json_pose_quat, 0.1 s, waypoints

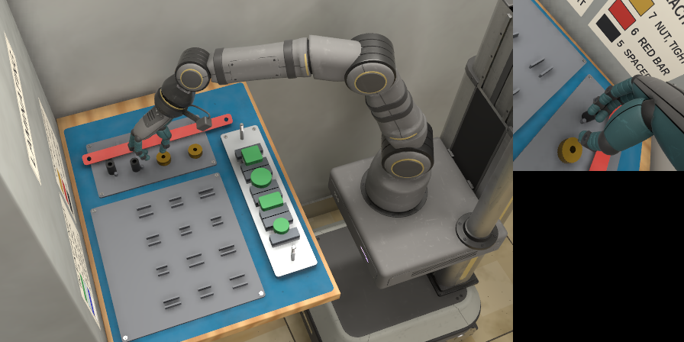R 554 -147 883, -1 0 -100, 100 0 -1, 21, tips 13 23 104, 20 57 105, 6 57 105. Base. Camera 614 655 1980, -18 -52 -83, -94 33 0
{"arm": {"position": [0.554, -0.147, 0.883], "rotation": [0.004, -0.706, -0.708, 0.003], "gripper": 0.021, "thumb": [0.013, 0.023, 0.104], "index": [0.020, 0.057, 0.105], "middle": [0.006, 0.057, 0.105]}, "base": [0.000, 0.000, 0.000]}

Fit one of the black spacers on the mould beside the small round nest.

{"arm": {"position": [0.595, -0.159, 0.870], "rotation": [0.001, -0.709, -0.705, 0.000], "gripper": 0.023, "thumb": [0.013, 0.021, 0.104], "index": [0.020, 0.058, 0.105], "middle": [0.006, 0.057, 0.106]}, "base": [0.001, 0.000, 0.000]}
